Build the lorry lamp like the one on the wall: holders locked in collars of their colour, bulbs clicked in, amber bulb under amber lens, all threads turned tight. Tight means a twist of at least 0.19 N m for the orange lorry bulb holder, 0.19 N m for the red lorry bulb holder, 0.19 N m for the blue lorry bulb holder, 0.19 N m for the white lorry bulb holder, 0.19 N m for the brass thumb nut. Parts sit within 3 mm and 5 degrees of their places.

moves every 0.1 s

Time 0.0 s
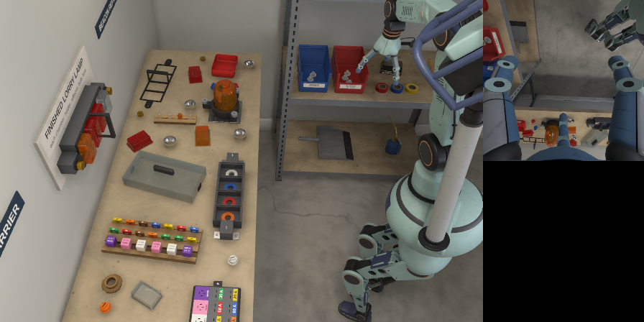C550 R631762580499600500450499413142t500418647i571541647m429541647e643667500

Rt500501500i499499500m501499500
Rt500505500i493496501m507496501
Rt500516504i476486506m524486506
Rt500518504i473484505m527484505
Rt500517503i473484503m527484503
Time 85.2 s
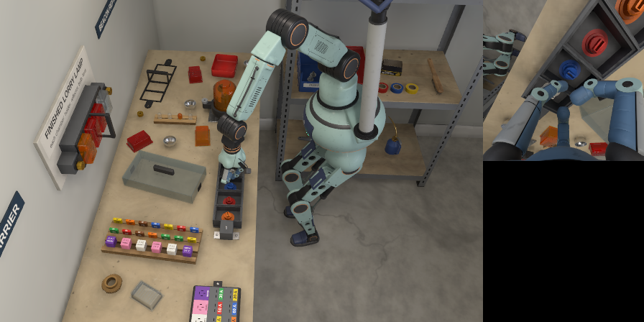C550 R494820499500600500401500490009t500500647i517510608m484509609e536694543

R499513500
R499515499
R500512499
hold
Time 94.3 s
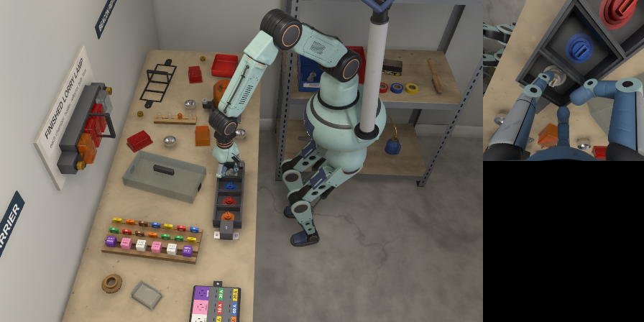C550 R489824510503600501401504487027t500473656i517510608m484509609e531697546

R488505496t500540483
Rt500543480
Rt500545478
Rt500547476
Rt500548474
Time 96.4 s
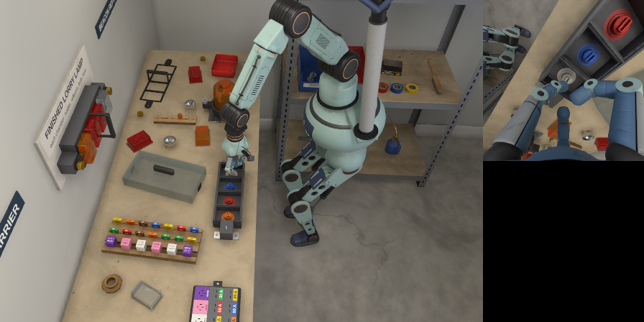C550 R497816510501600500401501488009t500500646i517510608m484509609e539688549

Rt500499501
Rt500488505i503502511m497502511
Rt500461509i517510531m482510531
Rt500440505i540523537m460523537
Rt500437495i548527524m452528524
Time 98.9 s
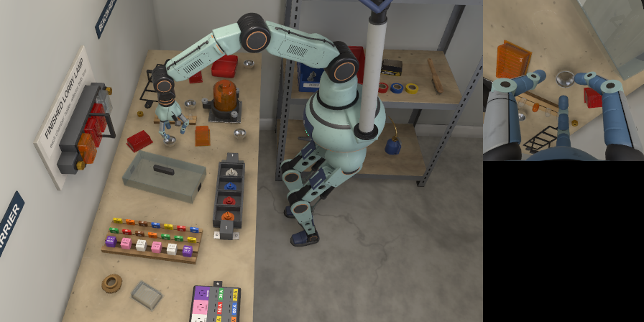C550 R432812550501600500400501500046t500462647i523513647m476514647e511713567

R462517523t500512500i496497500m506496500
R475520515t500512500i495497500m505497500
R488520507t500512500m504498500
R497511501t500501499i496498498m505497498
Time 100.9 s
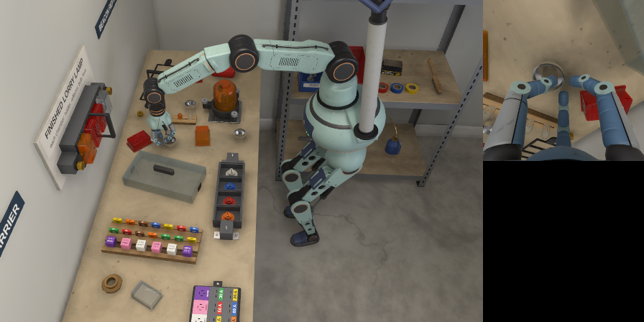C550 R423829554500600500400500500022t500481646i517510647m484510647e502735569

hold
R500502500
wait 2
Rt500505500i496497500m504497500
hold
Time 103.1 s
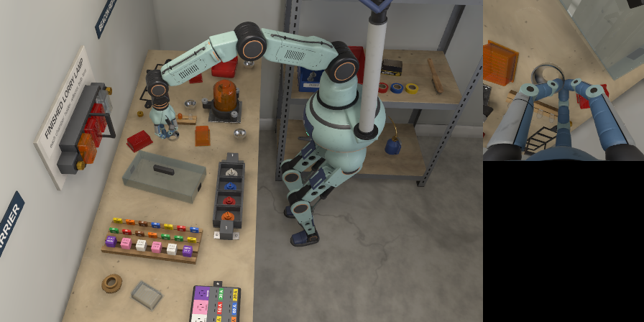C550 R430812543499600500400499501000t500491646i506504646m493504646e509719565

R528483457500501499500
R529489457
R529493456500501499500
R529496456500501500500
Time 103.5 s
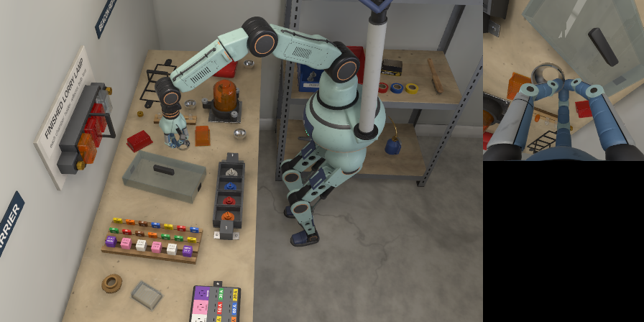C550 R442806525500600500400500502000t500491646i506504646m493504646e516710556

R530497455
R531499454
R530501455500501500500t500507497i492493494m507494496
R529503456
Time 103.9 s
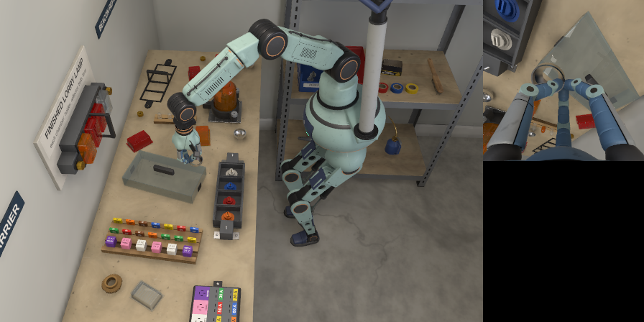C550 R456806505500600501400500504000t500491646i506504646m493504646e523707547

R529504456499501499500
R530506455499501499500
R530507455
R530508455
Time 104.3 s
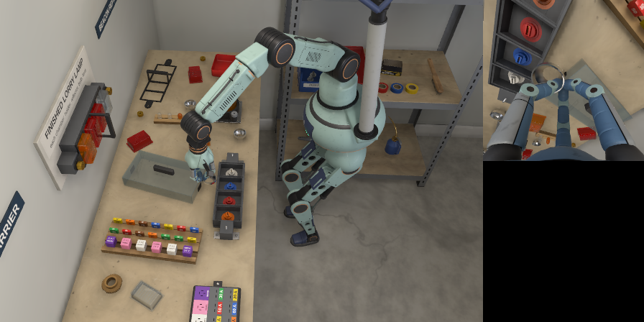C550 R467808488500600501400500505000t500491647i506504646m493504646e528708537

R529510456500501500500
R528512458
R527515460499500500500
R520516471
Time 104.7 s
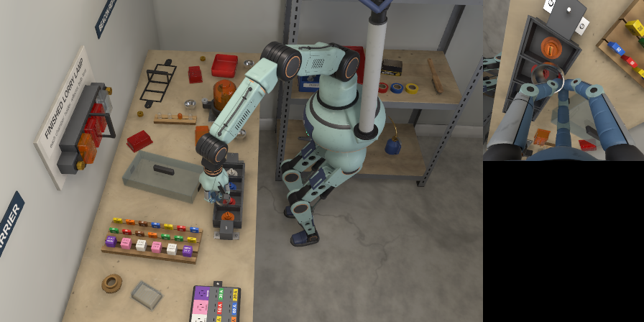C550 R481813467500600501400500505000t500491647i506504646m493504646e532714527

R511515483t500508496m506495496
R504510493
hold
hold
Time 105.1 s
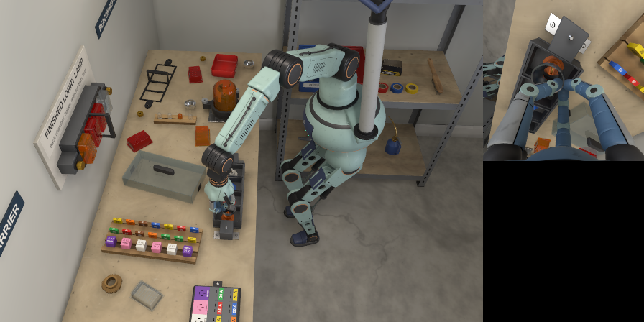C550 R484818463500600500400500505000t500491647i506504646m493504646e533717524

hold
hold
hold
hold
R500508500500500498500
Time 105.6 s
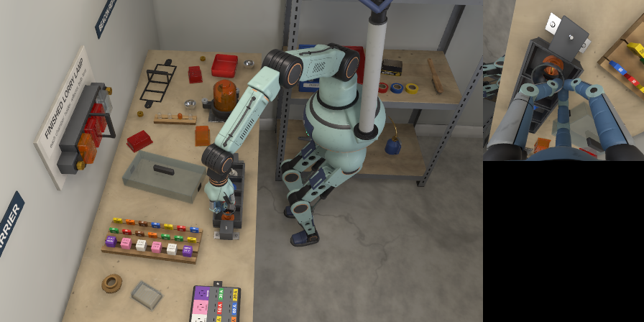C550 R484818463500600500400500505000t500491646i506504646m493504646e533717524

R500515499501500496500
R499515499
R500512499
R500509500
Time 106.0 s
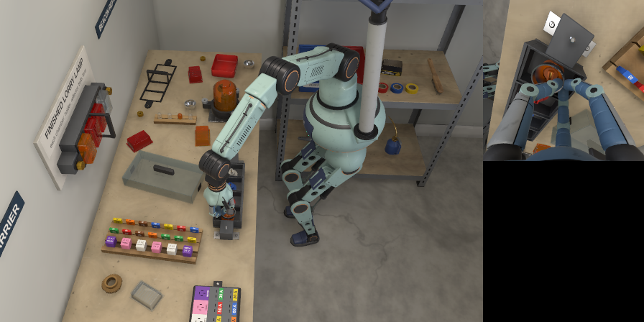C550 R484824463504600501400504505000t500491646i506504646m493504646e531723522

R500508500
Ri492492494m505495497
R500501500
hold
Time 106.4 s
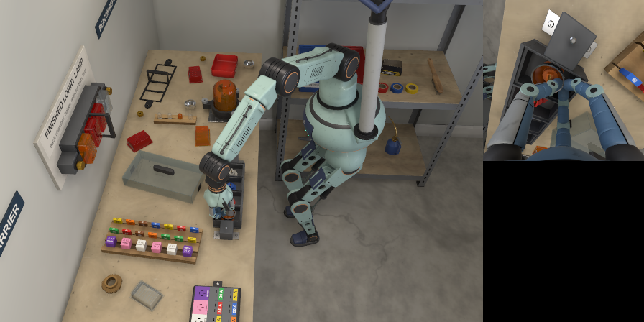C550 R484825463504600501400504505000t500491647i506503646m493504646e531724522

hold
Rt500506497i494494495m504496497
R501499500t500502499i498498499m501499499
R501497501t500499500i501501500m499501500
R500494500t500497500i503502500m497502500
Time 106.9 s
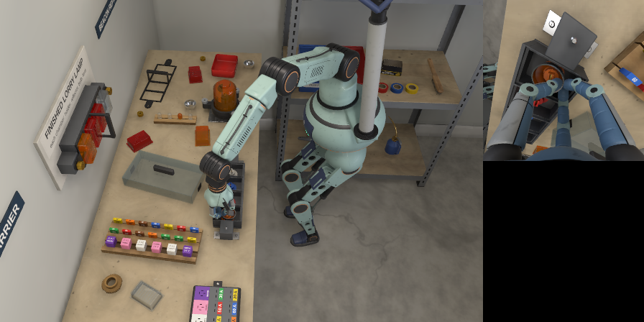C550 R484825463504600501400503505002t500489647i506504646m492504647e531723522

R500487500t500495500i504502500m496502500
R500481504t500490499i510505500m492505500
R502480519t500493500
R504483536501499500500i506503501
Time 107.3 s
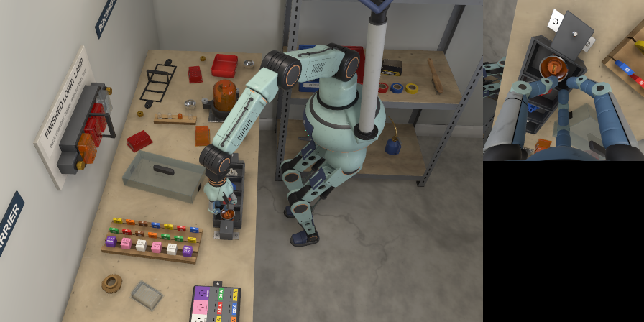C550 R484818466503600501400503505019t500481646i514508646m486508646e532716525

R505488547502499500500
R505493550502499500500
R505495551502499501500t500501500
R505496552502499501500
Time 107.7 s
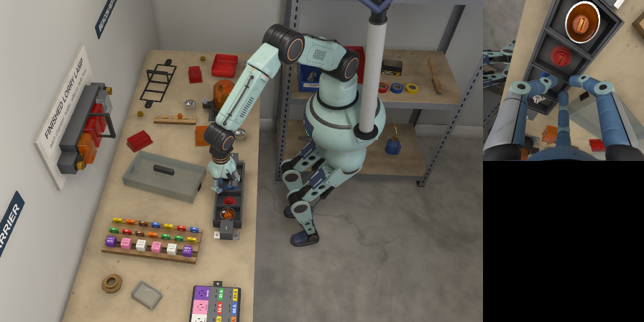C550 R486814487502600503400502504023t500480647i517510647m484510646e534701537

R505498552502499500500
R505499551503499500500
R505499552
R505499552502499500500
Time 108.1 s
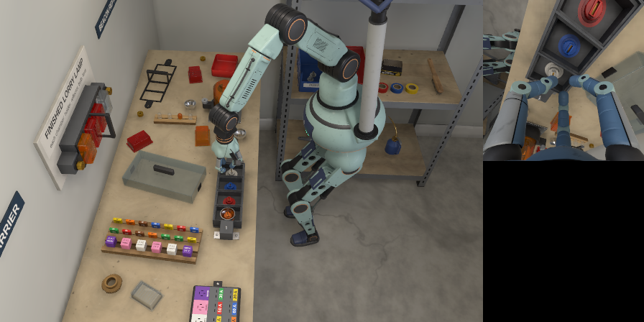C550 R489813510501600505400501503022t500481647i517510647m484510646e536691548

R505500552502499500500
R505500552503499500500
R505501551
R505502552502499501500
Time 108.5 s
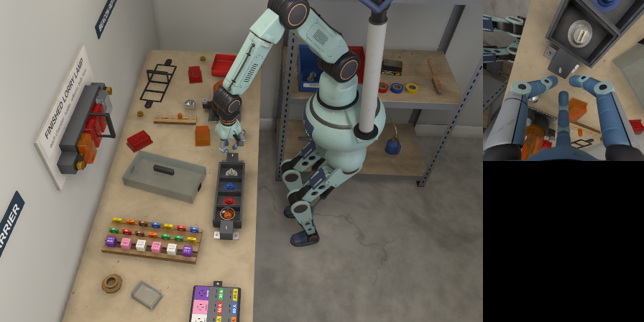C550 R491813533501600508400501501022t500481647i517510647m484510646e538685559

R505503551502499501500
R506504552502499500500
R505506550
R505509546
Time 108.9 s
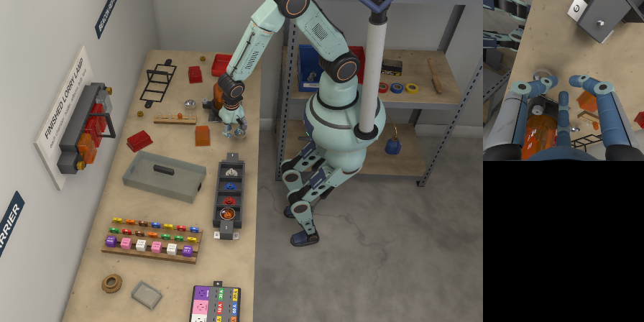C550 R493815555500600509400500500022t500481647i517510647m484510646e539681568

R503513531
R501514517
R500509506
hold
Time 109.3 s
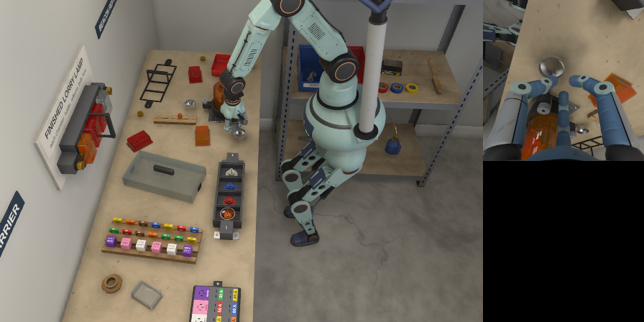C550 R494820564500600509400500500022t500481647i517510647m484510646e536683571

R501501500
hold
R500500500
hold
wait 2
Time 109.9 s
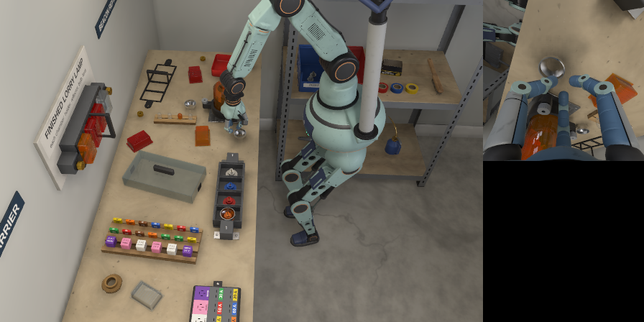C550 R494820564500600510400500500022t500481647i517510647m484510646e536683571

R499508501
R499516502
R499519502
R500518501
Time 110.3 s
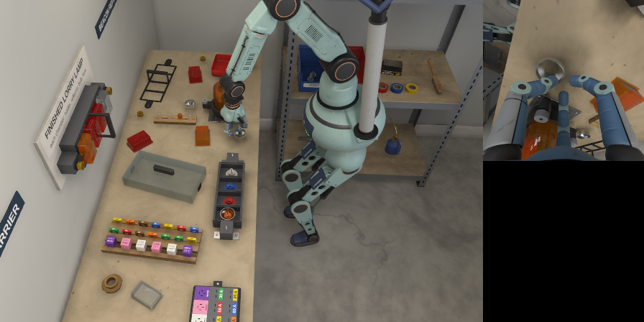C550 R494825565500600510400500500022t500481647i517510647m484510646e532686571

R500515501
R500511501
R500506501
hold
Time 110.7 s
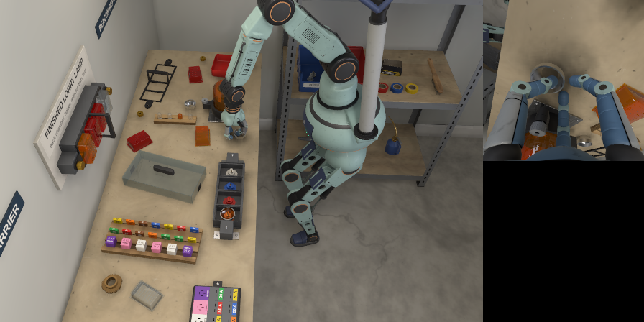C550 R494831565500600510400500500022t500481647i517510647m484510646e529689570

hold
hold
Rt500505500i495497500m504497500
hold
Rt500505500i495497500m504497500
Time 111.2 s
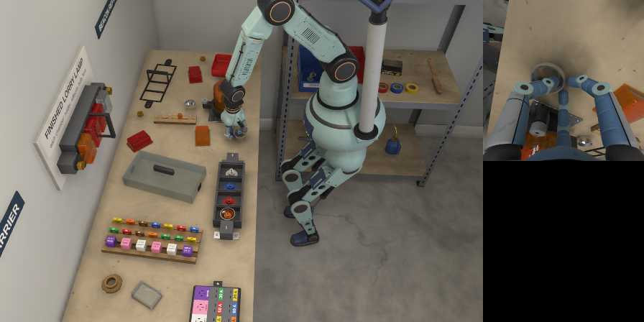C550 R494831565500600510400500500015t500485647i513508647m486508647e529689570

Rt500505500i495497500m505498500
Rt500505500i495497500m505498500
Rt500505500i495497500m505498500
Rm505497500
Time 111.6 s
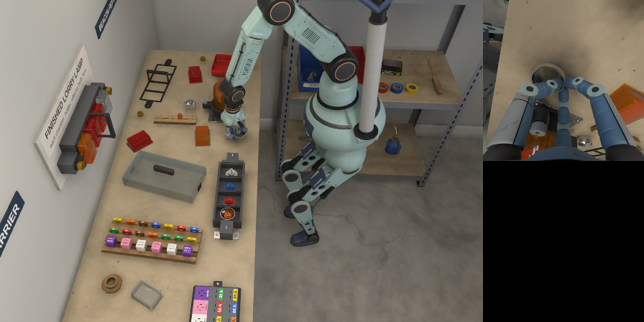C550 R494831565500600510400500500005t500490647i509505648m491506647e529689570

Rt500500499i499499499m505497500
Rt500504498i495497497m503497498
Rt500508496i490494494m507495494
Rt500512494i486491491m511493491
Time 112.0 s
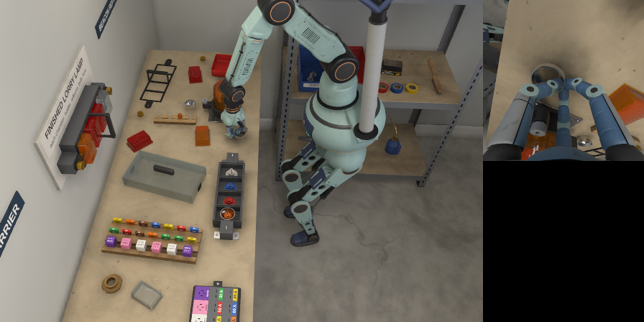C550 R494831565500600510400500500001t500491647i507505647m493504647e529689570

Rt500512494i486491491m512492491
R500496500
R499488499
R499479491
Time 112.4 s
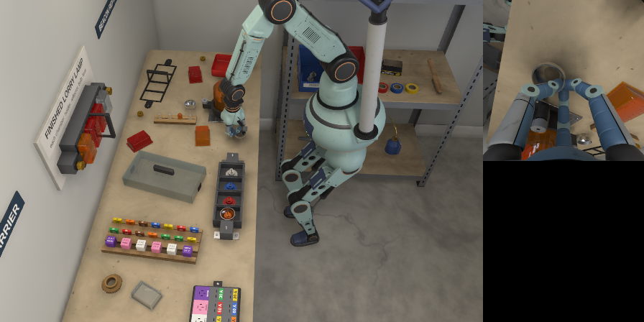C550 R494829565500600510400500500000t500492646i506504646m494504646e530688570

R498472478501501501500
R497471466
R495475457500501500500
R495481453i488491492m512493492
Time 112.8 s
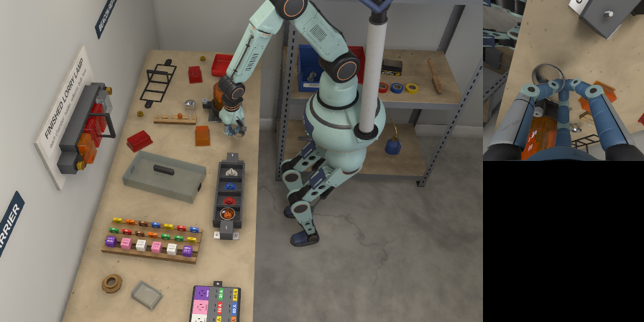C550 R493817552499599511400499501000t500492646i505504646m494504646e538683566

R495485451
R495488449499501500500
R494491448499502500500
R494493448
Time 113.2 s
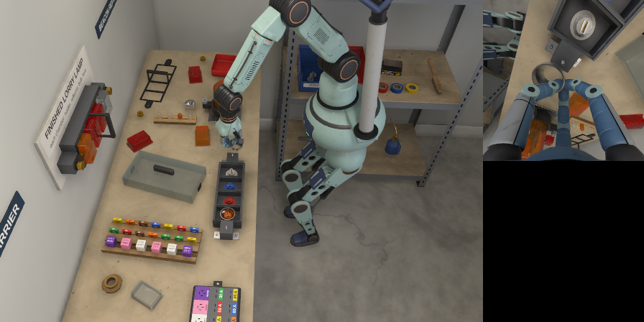C550 R490811530500599510400500503000t500492646i506504646m494504646e539685557

R494494449500501500500
R495496449
R495498449499501500500
R494500447499501500500
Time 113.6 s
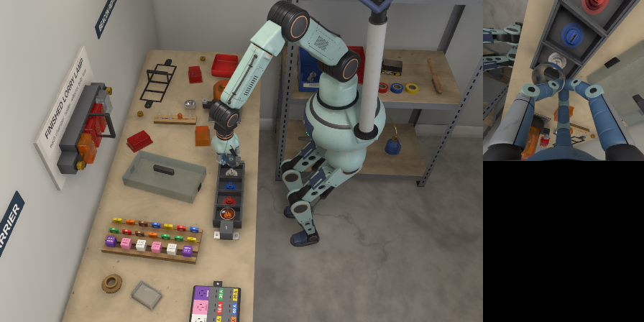C550 R488809508500599511400500504000t500492646i506504646m494504646e537691546

R494503448499501500500
R494507449
R495511451
R496516461
